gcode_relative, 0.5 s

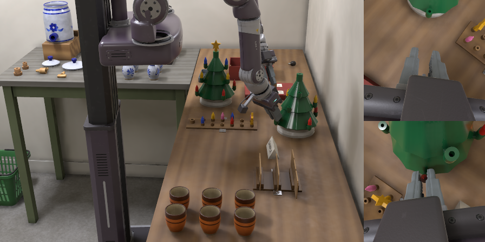R 472 -112 75, 45 33 -83, 59 -81 0, 11. L 486 104 117, 22 -60 -77, -94 -35 0, 20. Base. Camera 152 -1692 805, 0 91 -42, 100 -1 -3

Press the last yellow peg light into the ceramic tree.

T1 G91 G1 X-1.8 Y-1.6 Z3.6 A-0.1 B0.2 C0.0 S25.8
